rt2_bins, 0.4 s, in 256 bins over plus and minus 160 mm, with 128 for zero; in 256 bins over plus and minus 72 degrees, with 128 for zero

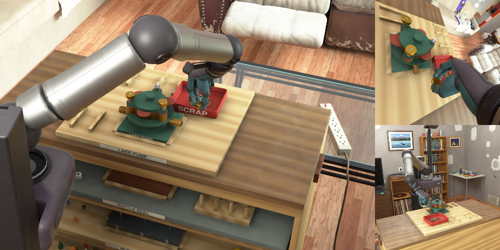R 511 -372 107, -8 -6 -100, 81 58 -9, 19, tips 15 29 124, 24 62 125, 6 64 125, -10 43 55, -22 42 51. Camera -941 -430 1107, 80 5 -60, 9 -100 3

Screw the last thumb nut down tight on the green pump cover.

0 143 164 149 128 128 205 245 128 128 128 128 128 128 128 128 128 128 128 128 128 128 128
